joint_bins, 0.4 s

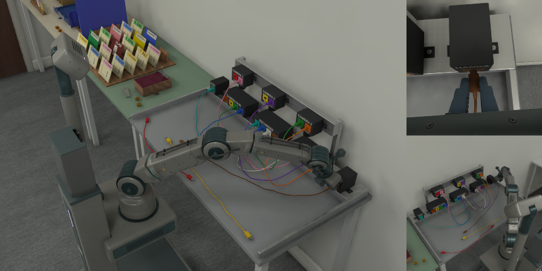R joints 41 53 3 50 19 57 -49, 688 -427 69, 49 1 -87, 3 -100 0, 14. Torso joints 330. Base. Camera -365 -1210 1279, 41 67 -62, 84 -54 -2

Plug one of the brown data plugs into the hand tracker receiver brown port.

127 129 128 126 128 129 129 1 128 128 128 128
